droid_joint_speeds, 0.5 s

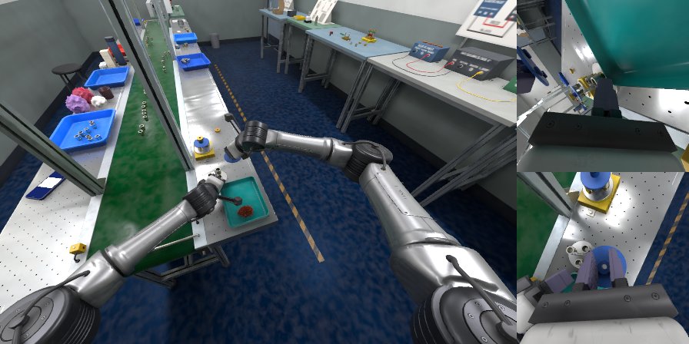R joints 72 49 -71 95 -125 59 35, 670 -269 132, 66 16 -73, 23 -97 0, 21. L joints 79 3 -99 75 -138 37 -62, 625 -168 49, 56 -55 -62, -11 69 -71, 0. Torso joints 207. Base. Head -38 50. Camera 220 -48 592, 50 -40 -77, -62 -79 0

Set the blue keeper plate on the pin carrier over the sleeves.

[-0.01, 0.00, 0.01, 0.00, 0.06, -0.05, -0.09, 1.00, 0.00, 0.03, 0.01, 0.07, -0.03, 0.03, 0.03, 1.00, 0.000, 0.000, 0.000, 0.000, 0.00, 0.00]
